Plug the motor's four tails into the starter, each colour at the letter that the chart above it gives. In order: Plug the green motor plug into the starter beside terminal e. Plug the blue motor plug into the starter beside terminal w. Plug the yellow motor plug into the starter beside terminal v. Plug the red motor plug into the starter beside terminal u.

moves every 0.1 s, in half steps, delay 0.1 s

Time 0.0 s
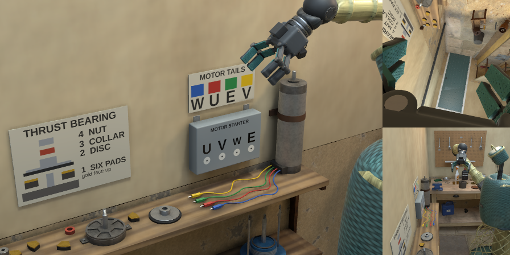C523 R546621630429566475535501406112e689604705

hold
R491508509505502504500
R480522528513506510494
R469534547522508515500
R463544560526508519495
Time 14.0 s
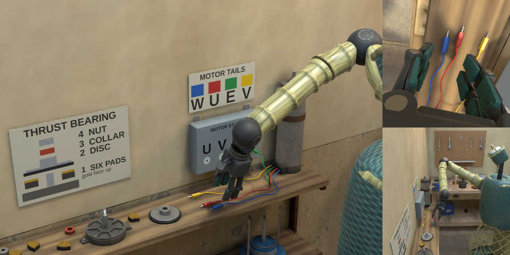C523 R530735680478594528451465580049e637632720

R497508501
hold
hold
hold
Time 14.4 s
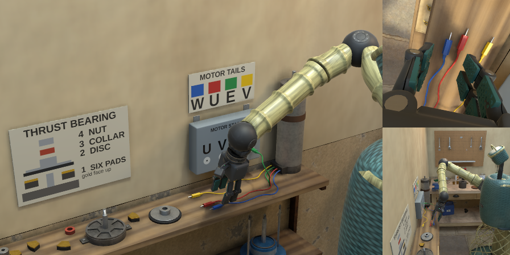C523 R529736680479594527449466579049e636632720

hold
R500498500
hold
R500498500
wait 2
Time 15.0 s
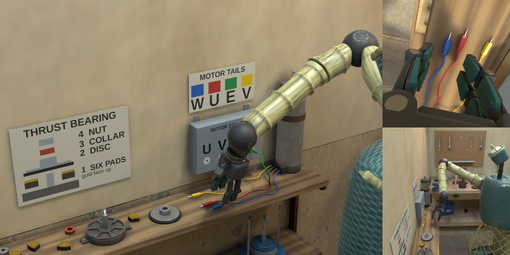C523 R529735680479594527449466579049e636632720

R500500500
R503508504501500498473
R507520512497500496500
R509532518495500496500
R509538519494500495500e504528515
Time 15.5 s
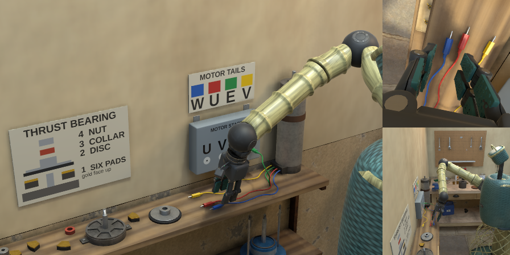C523 R530738682480594526448467579023e636634721

R504538515495500496500e500530513
R499534511497500496500e493526510
R497528505
R496516503498500499500
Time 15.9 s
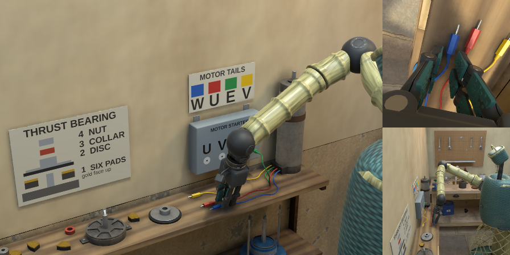C523 R531746685483596523447471580022e635639724

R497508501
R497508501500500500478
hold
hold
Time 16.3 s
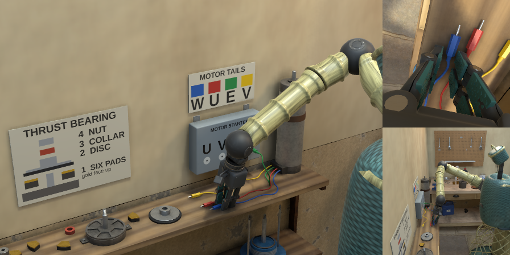C523 R530747686484596523447472580012e635640724

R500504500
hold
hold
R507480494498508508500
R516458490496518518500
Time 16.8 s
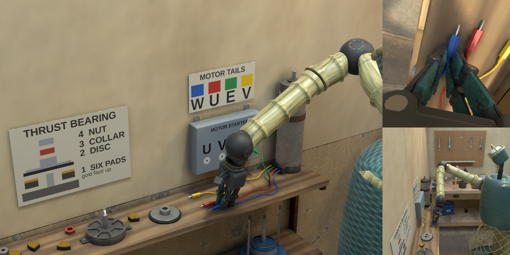C523 R531746685482596523450471581012e636639724

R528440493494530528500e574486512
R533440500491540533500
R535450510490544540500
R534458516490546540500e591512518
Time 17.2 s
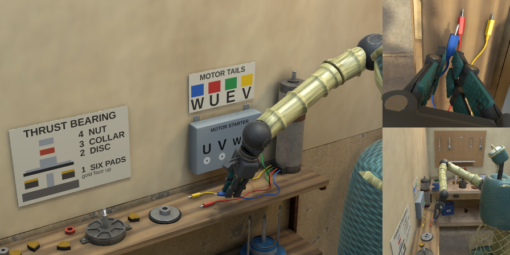C523 R537734685466591525481468593005e654636726

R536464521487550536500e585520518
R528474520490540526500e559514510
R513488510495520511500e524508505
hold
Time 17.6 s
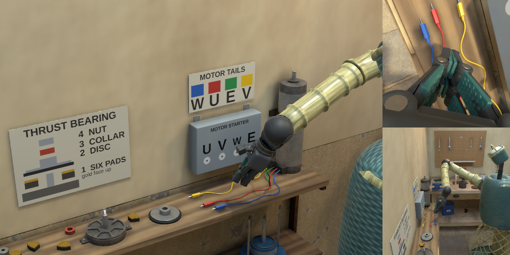C523 R543729689456585529513474596000e667640729

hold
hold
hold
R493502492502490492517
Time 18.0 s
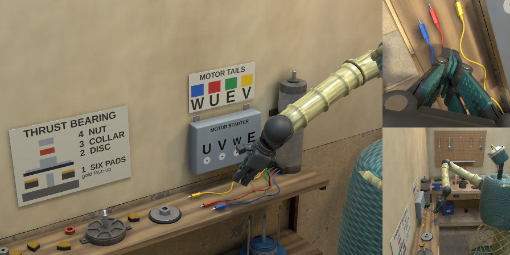C523 R543729689456585529513474596000e666640729

R483504483503478484538
R476510476507468477500
R473514474510462469535e432478484
R470518475509458467500
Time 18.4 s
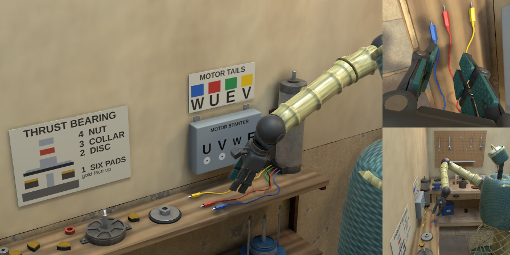C523 R539731685465590525487469594049e656635726

R467522476506458468500
R471522482506466472500
R479518488505474480500
R490510493502486490500e474504494
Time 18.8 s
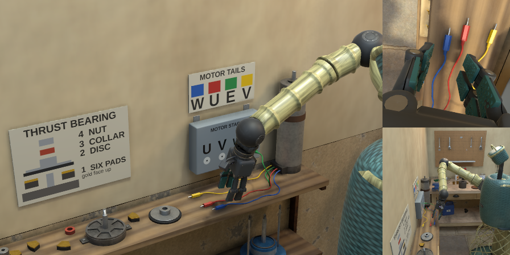C523 R533735681479595522457471585049e642633722

Re491506500
hold
R500500500500500500500
hold
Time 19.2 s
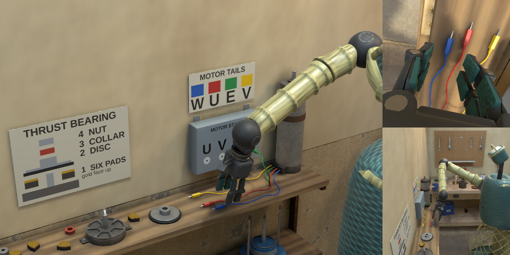C523 R533736680479595522455471584049e640634723

R500502500498500499473
R500512509489500495500
R500526520481498489500
R500536524474498485500e510552525
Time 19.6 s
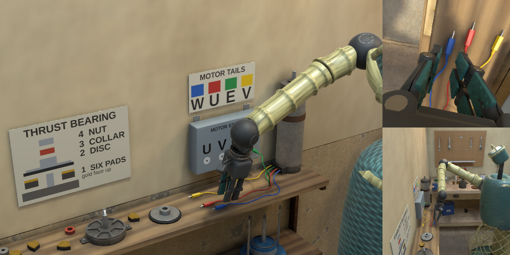C523 R533739683483597515454479586022e641637724

R500540520474498485500e506558525
R499538513479498488500
R498532504485498491500
R498522499491498496500
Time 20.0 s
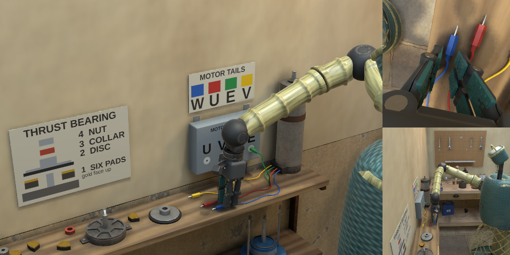C523 R532747686493600498451498587022e641647728

R498512499496500498500
hold
R500506500500500500478
hold
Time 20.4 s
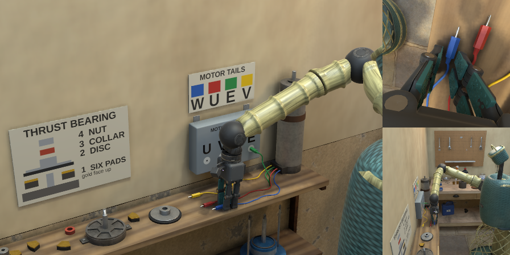C523 R532748686493600497451500587022e641648729

hold
R501504498
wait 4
R505480498501510507500
R512456499503520517500e547476502
